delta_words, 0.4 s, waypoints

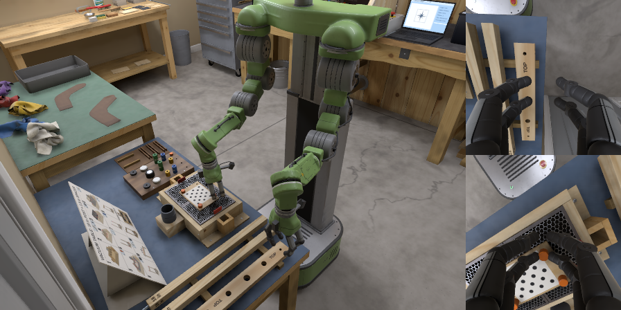R -117 902 962, 10 99 2, 19 0 -98, 10, tips 19 -13 146, 18 13 146, -18 14 147, -18 -14 147. L 107 843 651, 0 100 0, 66 0 -75, 36, tips 18 26 146, 18 -26 146, -18 -25 147, -18 26 147. Base. Camera 1663, -4 60 80, 100 6 0

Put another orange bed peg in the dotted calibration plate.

R right 1 down 7 tipaway 0 close 1i500500500m500481492r500518492 L right 0 close 1t500500500i500500500m500500500r500500500 B500500500
